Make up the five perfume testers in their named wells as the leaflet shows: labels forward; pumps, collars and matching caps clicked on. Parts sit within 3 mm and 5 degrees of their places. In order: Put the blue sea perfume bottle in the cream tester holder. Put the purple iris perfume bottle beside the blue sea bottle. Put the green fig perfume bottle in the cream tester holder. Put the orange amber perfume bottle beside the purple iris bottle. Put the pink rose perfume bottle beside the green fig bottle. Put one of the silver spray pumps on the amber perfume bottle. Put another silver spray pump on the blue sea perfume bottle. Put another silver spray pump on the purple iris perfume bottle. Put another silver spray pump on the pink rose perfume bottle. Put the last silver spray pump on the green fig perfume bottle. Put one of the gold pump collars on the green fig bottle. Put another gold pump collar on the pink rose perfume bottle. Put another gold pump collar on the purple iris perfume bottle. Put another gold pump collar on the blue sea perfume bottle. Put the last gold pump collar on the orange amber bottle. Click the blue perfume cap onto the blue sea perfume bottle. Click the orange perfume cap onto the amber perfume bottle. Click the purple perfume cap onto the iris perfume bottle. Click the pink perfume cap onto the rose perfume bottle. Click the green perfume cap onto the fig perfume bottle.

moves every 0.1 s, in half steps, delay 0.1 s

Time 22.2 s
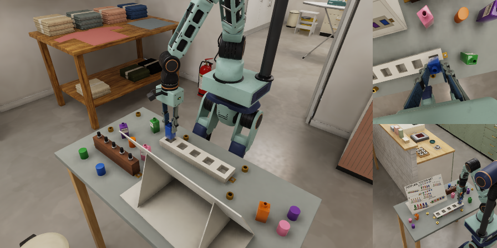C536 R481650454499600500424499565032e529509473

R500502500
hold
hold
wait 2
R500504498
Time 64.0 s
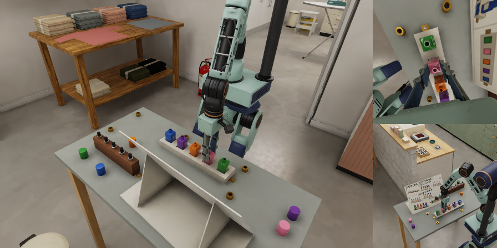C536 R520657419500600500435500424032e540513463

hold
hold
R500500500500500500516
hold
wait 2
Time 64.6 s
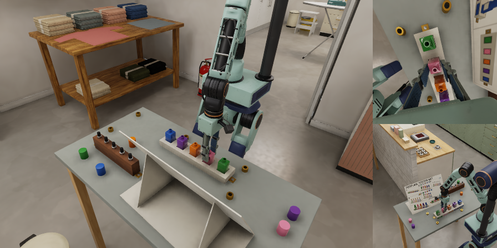C536 R520657419500600500435500424044e540513463

hold
R500488500
R500468500
R496446499500506500500
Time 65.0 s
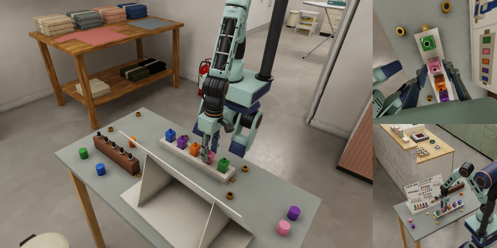C536 R519655419500600500435500424048e540513463

R490430500500516500500
R465432501500530500500
R433448500500544500500
R410472499500550498500
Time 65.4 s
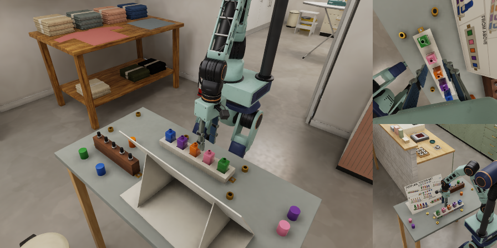C536 R514641420500600500423500436048e542507472

R400488499500552498500
R398496501500552500500
R396498500500552502500
R398498501500550500500e472526469
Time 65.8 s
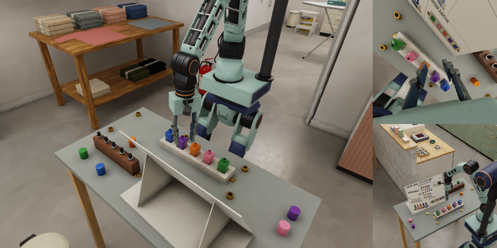C536 R495638420501600500406500466048e536509470

R398498501500550500500e468528469
R400498499500550502500
R400496501502550502500
R398496501500552500500
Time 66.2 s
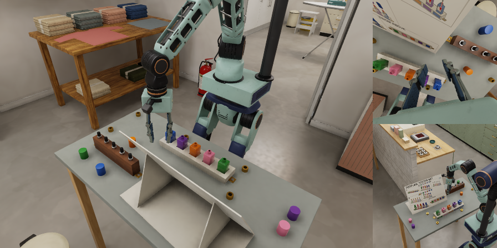C536 R470638420500600500400500509048e528515464

R398498501500552500500
R398500501500550502500
R398500499500550502500
R414506500500544502500
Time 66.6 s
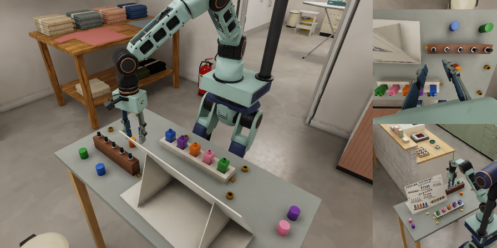C536 R450637421501600500410500543048e517524458

R436518501500534502500
R463524500498520502500
R485524501
R498516500
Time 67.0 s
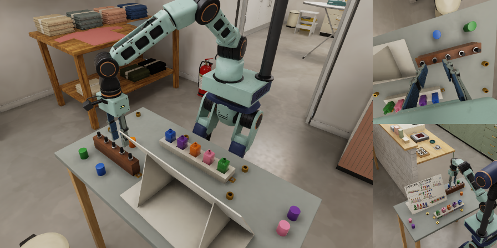C536 R435641421501600500424500565048e508533455

R502510498
hold
R500502500
hold
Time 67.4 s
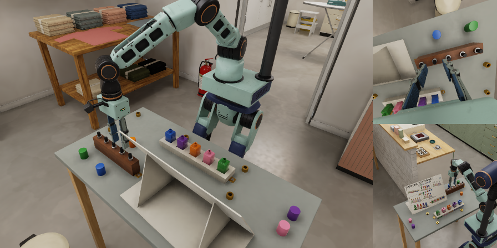C536 R435643421500600500424500565048e507534455

hold
R500502500500500500477
R500512500
R500524500
R500532500
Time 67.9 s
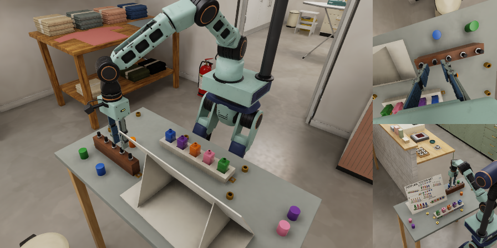C536 R435645421500600500424500565032e507534455

R498532500e499518487
R498524500
R500514498
hold
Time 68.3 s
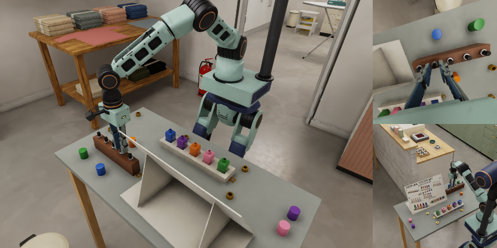C536 R435650421500600500424500565025e506538453

hold
R500500500
hold
R500500500500500500474
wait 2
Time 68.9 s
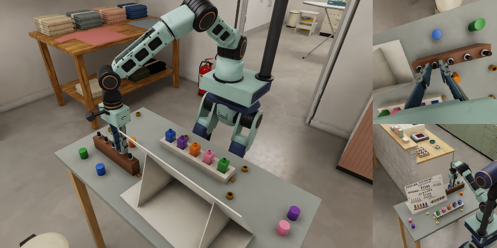C536 R435651421500600500424500565023e506538453

hold
hold
hold
R500496500
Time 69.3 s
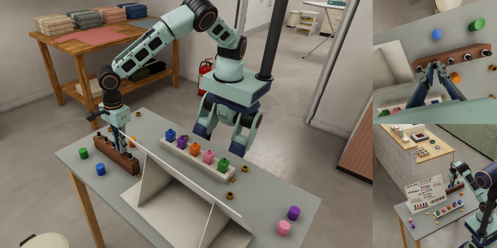C536 R435651421500600500424500565011e506538453

R500480500
R500460500
R500436500
R506422501
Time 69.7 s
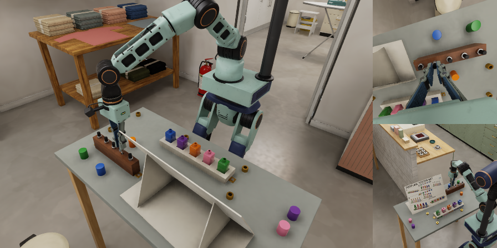C536 R435645421500600499424500565011e507536454

R535432507
R569452513
R593470514
R601482515
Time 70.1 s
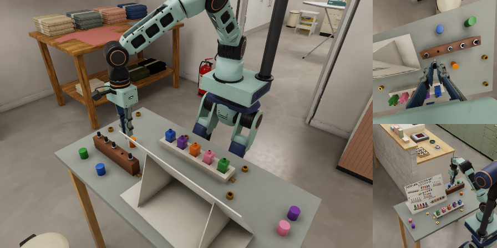C536 R445632422499600499424500565011e515525458

R603488516
R603488518e568458529
R603488516
R603490516
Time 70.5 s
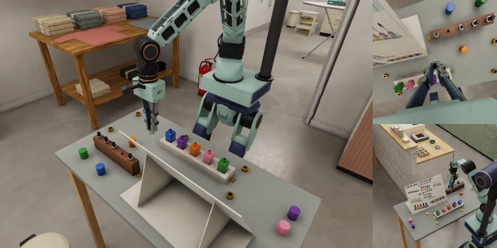C536 R465629425499600499424500565011e530513465

R603488516
R601488515
R601490515502500498500
R599494517
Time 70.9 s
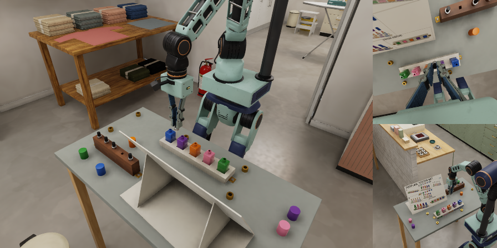C536 R491626429499600499424500565011e543505476

R579504513
R555516510
R526522503
R508522502
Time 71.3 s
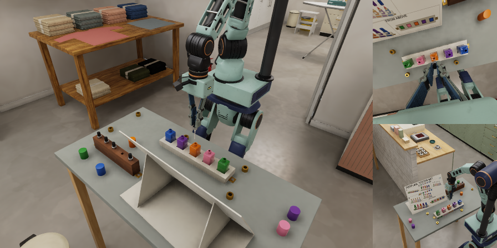C536 R506628431499600500424500565011e549501484

R500516498
R500508498
hold
hold
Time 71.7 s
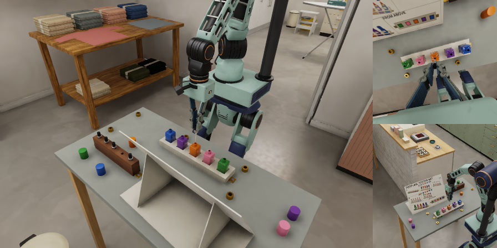C536 R506631431500600500424500565011e548502481

hold
R500508500
R500518500
R500534500
R500546500
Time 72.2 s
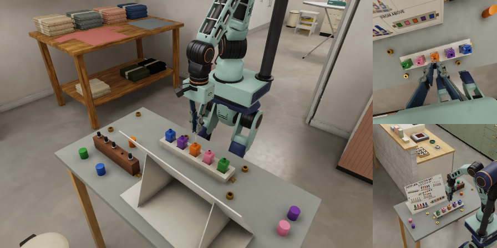C536 R506634431500600500424500565011e548503480

R500548500
R500540500
R500526500e501512478
R500514500
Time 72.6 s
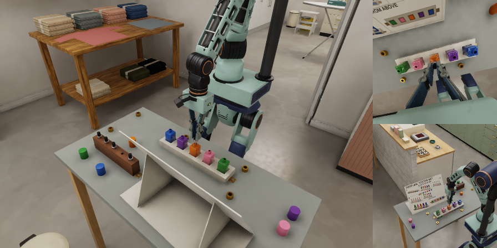C536 R506643431500600500424500565011e547506473

R500506500
hold
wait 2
R500502500
R502506498
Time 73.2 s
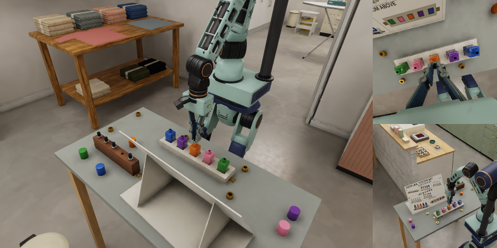C536 R506644431500600500424500565011e547507471

R502510498
R500510500
R500510500
R500510500
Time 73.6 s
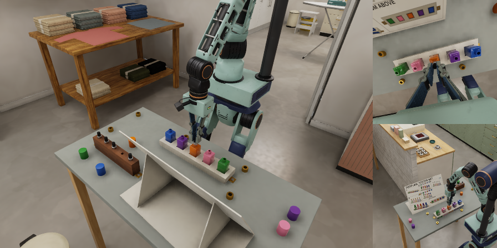C536 R507646431500600500424500565011e547508469

R500510500500502500500
R500512500
R500516500
R500520500
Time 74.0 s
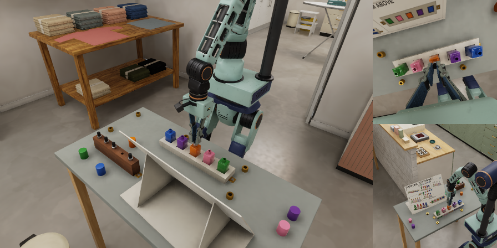C536 R507647431500600500424500565011e546509468

R500522500
R500502498
R500500500
hold
